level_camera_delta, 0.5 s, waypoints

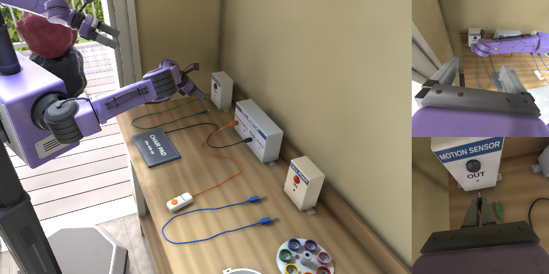R -2 788 1301, 64 72 27, 39 0 -92, 12. L -332 511 1241, 86 50 10, 11 0 -99, 94. Camera 852, 1 62 79, 100 -2 0

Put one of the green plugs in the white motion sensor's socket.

R516500506500500500488 L500500500500500500500
